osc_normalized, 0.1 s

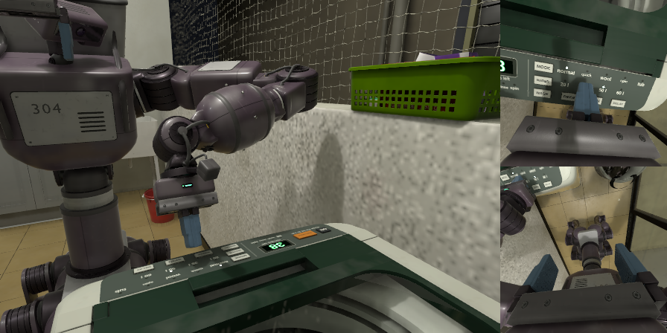R 460 -11 1219, 0 0 -100, 0 -100 0, 94. L 603 188 922, 47 0 -88, 1 -100 1, 0. Camera 1030 89 1163, -87 42 -26, 43 90 0

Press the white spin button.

[0.000, -0.001, 0.000, 0.000, 0.000, 0.000, -1.00, -0.007, -0.047, -0.019, 0.000, 0.000, 0.000, 0.99]
